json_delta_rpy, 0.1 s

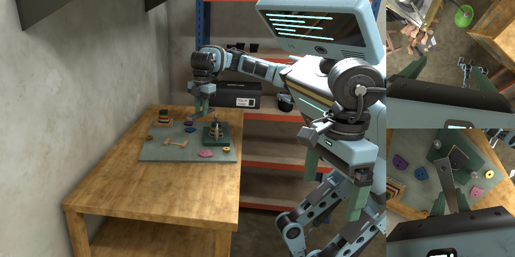R 469 -311 143, 0 0 -100, -56 83 0, 27. L 429 417 244, 0 0 -100, 0 -100 0, 110. Base. Camera 786 801 575, -23 -89 -40, -97 25 0

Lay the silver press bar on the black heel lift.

{"right": {"position": {"x": -14.3, "y": -1.6, "z": -0.4}, "rotation": {"roll": 0.0, "pitch": -0.1, "yaw": 8.3}, "grip": 0.17}}
